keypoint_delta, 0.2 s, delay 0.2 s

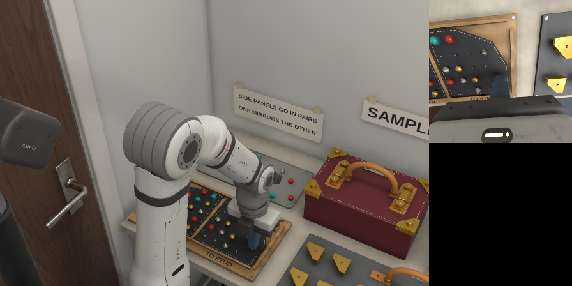R 44 1009 809, 0 100 1, 84 0 -54, 0. Camera 1849, -3 65 76, 100 5 0

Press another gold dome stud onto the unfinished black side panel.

R500495501500500498500500498
